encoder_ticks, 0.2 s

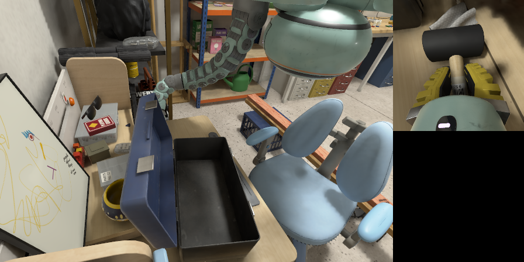R joints -52 9 16 11 74 -27 77, 490 300 20, -32 62 -72, 84 53 8, 22. Torso joints 470. Camera 41 879 649, 31 -71 -63, -90 -44 6
1460,2149,2228,2179,2887,1745,2919,22,470

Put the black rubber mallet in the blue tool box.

1477,2141,2235,2198,2902,1734,2947,4,470
